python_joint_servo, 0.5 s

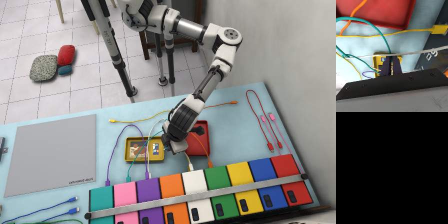R joints -55 83 87 109 -92 -82 34, 721 -52 56, 2 -26 -97, 100 4 1, 6. Torso joints 607. Base. Camera 929 -93 795, -43 11 -90, 33 94 -5
arm.servo_j([-0.959, 1.445, 1.520, 1.897, -1.609, -1.439, 0.602])
arm.gripper.move(0.006)
torso.move(0.607)
base.move(0.000, 0.000, 0.000)

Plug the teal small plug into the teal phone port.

arm.servo_j([-0.939, 1.510, 1.416, 2.047, -1.719, -1.482, 0.475])
arm.gripper.move(0.000)
torso.move(0.605)
